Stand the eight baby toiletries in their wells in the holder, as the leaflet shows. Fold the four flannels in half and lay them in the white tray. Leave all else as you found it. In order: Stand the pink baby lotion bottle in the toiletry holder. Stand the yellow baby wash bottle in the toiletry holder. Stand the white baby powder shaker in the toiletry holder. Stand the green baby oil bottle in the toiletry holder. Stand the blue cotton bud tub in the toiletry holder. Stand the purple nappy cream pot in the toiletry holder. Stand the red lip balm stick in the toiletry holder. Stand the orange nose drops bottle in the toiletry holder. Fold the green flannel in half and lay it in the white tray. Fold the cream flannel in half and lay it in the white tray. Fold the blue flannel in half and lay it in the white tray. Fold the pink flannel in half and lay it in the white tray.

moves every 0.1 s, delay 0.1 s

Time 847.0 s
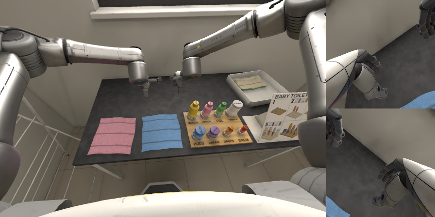C552 R521624382499600500486499599054t513516634i525586636m507586635r488587632e583514331 L474624376500600500512500401054t513484634i525414635m507414635r489413632e401537322 E496552

R498516471500501499500t500498500i500502500m500502500r500502500 L499515473t500502500i500498500m500498500r500498500
R500517471 L500516473m500499500
R500516471501501500500t500498500i500502500m500502500r500502500e497512504 L500516473501500500500t500502500i500498500m500498500r500498500
R500516470 L500516472501501500500
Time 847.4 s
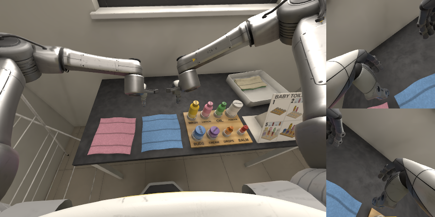C552 R519631370500600501487499599058t513514634i525588636m507588635r488589632e583519332 L473631365500600501511501401058t513486634i525412635m507412635r489411632e399541321 E496552

R500516471500501500500t500498500i500502500m500502500r500502500 L500516472t500502500i500498500m500498500r500498500
R500516471500502500500 L500516473500501501500
R500517471t500498500i500502500m500502500r500502500 L500516473t500502500i500498500m500498500r500498500
R500517471500501500500 L500517473500501500500
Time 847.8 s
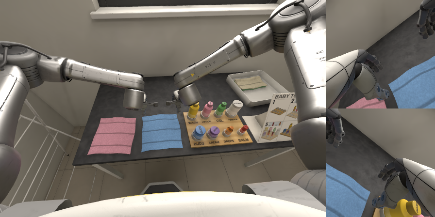C552 R519639356500600502489498599062t512512634i525590636m507590635r488591631e583526334 L472639352500600502509502400062t512488634i525410635m507410635r489409632e399546321 E496552

R500518473t500498500 L501518474t500502500
R501520475501501500500t500499500 L501520475m500499500r500499500
R502523476 L502522477
R502524478 L503523479
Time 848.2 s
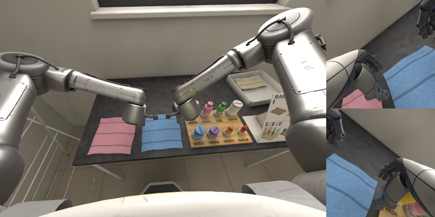C552 R520648346499600503490497600064t512510634i525591636m507591635r488592631e581536336 L473648341500600502508502400065t512490634i525409635m507408635r489408632e400554321 E496552

R502525481e492524503 L502525481
R502525483e492524502 L502525483
R501522488e496522501 L501522489
R501519493 L500519493
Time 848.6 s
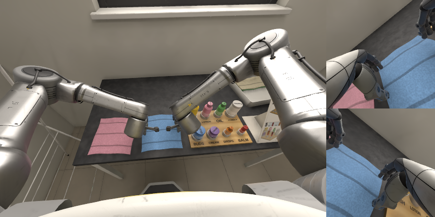C552 R520657339499600502491498600064t512510634i525591636m507591635r488592631e579547336 L474657335500600502508502400065t512490634i525409635m507408635r489408632e402564321 E496552

R500514498 L500513497
R500510498 L500509498
L500504499501499500500
R500500499
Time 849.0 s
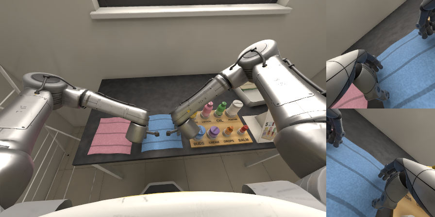C552 R520663338499600502491497600064t512510634i525591636m507591635r488592631e578551336 L474663334500600502509502400065t512490634i525409635m507408635r489408631e403567320 E496552

hold
hold
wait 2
R501499501
hold
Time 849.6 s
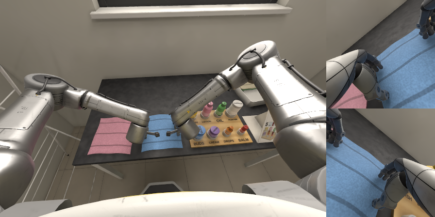C552 R520663338499600503491497600064t512510634i525591636m507591635r488592631e578551336 L474663334500600503509503400065t512490634i525409635m507408635r489408632e403568320 E496552

hold
hold
R500501499499501499500 L500501499
R500503499 L500502499499501500500
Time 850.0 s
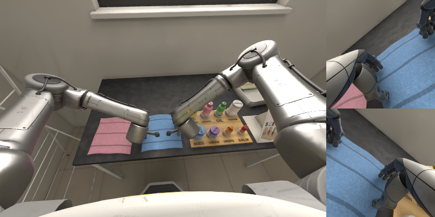C552 R521664339500600502491498600064t512510634i525591636m507591635r488592631e578551336 L474664334500600502509502400065t512490634i525409635m507408635r489408631e403568320 E496552

R499505500499500500500 L500503500
R500505499499500500500 L500502500498500501500
L500501499
L501500499
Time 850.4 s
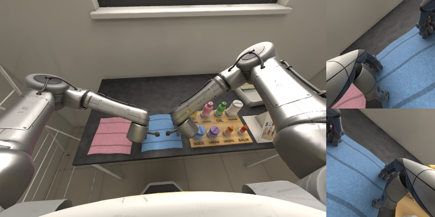C552 R521665339500600501491499600065t512510634i525591636m507592635r488592631e578552336 L474665334499600500509500400065t512490634i525409635m507408635r489408631e403568320 E496552

L500501499
R500501499
L500501499
L500501499
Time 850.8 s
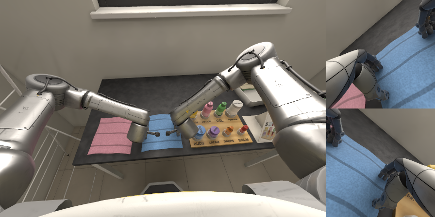C552 R521665339500600501491499600065t512510634i525591636m507592635r488592631e577552336 L474665335499600500509500400065t512490634i525409635m507408635r489408631e404568320 E496552

Ri499500500 L500502499
hold
R500501499 Li500499500
Rt500499500m499501501
L500502499
hold
R501502499t500501500m500499500r500497500 Li500501500r500502500
Rt500508500i500496500m500498500r500494500 Lt500493500i500504500m500502500r500506500
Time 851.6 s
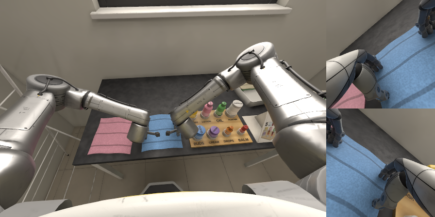C552 R521665339500600501491499600065t512510634i524591636m506591635r488590632e577552337 L474665335499600500509501400065t512490634i525409635m507408635r489409632e404569320 E496552

R501501499t501514499i500493499m500496499 Lt501485499i500508500m500504500
Rt501518498i500491499m500495499 Lt501480498i499511500m500506500r500504500
Rt501518497i500490499m500492499r500497500 Lt501481497i499512499m500507499r500503500
Rt500511499m500492500r500495500 Lt500488498i499511499m500508499r500506500
